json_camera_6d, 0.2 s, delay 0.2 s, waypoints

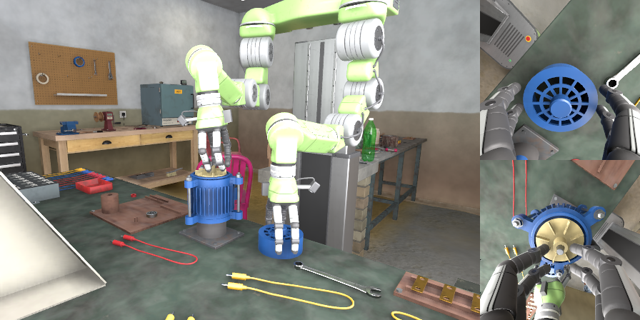R -57 11 804, 13 98 15, 21 -18 96, 31, tips 19 -24 147, 18 23 147, -18 24 147, -18 -24 147. L 100 185 765, -1 98 18, 7 18 -98, 122, tips 18 69 146, 18 -69 146, -18 -69 147, -18 69 147. Base. Camera 356, 1 -98 -18
{"right": {"position": [-0.057, 0.011, 0.804], "rotation": [-0.969, 0.092, 0.228, 0.210, -0.177, 0.962], "gripper": 0.031, "thumb": [0.019, -0.024, 0.147], "index": [0.018, 0.023, 0.147], "middle": [-0.018, 0.024, 0.147], "ring": [-0.018, -0.024, 0.147]}, "left": {"position": [0.100, 0.185, 0.765], "rotation": [0.997, -0.003, 0.074, 0.073, 0.183, -0.980], "gripper": 0.122, "thumb": [0.018, 0.069, 0.146], "index": [0.018, -0.069, 0.146], "middle": [-0.018, -0.069, 0.147], "ring": [-0.018, 0.069, 0.147]}, "base": [0.000, 0.000, 0.000]}

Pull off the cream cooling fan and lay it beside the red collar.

{"right": {"position": [-0.057, 0.013, 0.805], "rotation": [-0.974, 0.096, 0.203, 0.184, -0.179, 0.966], "gripper": 0.032, "thumb": [0.019, -0.023, 0.147], "index": [0.018, 0.024, 0.147], "middle": [-0.018, 0.024, 0.147], "ring": [-0.018, -0.024, 0.147]}, "left": {"position": [0.099, 0.185, 0.765], "rotation": [0.997, -0.004, 0.074, 0.073, 0.183, -0.980], "gripper": 0.122, "thumb": [0.018, 0.070, 0.146], "index": [0.018, -0.070, 0.146], "middle": [-0.018, -0.070, 0.146], "ring": [-0.018, 0.069, 0.147]}, "base": [-0.001, 0.000, 0.000]}
